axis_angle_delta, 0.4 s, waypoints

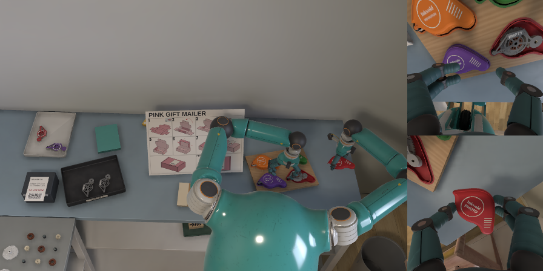R 523 -278 83, 1 -2 -100, 89 -46 2, 66, tips 0 -42 145, 12 40 147, -12 43 146. L 403 -44 71, -6 9 -99, 3 -100 -9, 63, tips 0 47 145, 12 -33 132, -12 -33 132. Base. Camera -684 114 1652, 61 11 -79, 21 -98 3

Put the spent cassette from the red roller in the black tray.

right position: 0.0 0.0 -0.1; rotation: -0.95 0.28 -0.12 0.1; gripper: 5.1; thumb: 0.0 1.2 -0.1; index: 0.0 -1.0 -0.1; middle: 0.0 -0.9 -0.1
left position: 2.2 -3.3 -0.5; rotation: -0.08 -0.03 -1.00 34.3; gripper: 4.9; thumb: 0.0 -1.2 -1.2; index: 0.0 0.2 -0.2; middle: 0.0 0.2 -0.2
base: 0.0 0.0 0.0
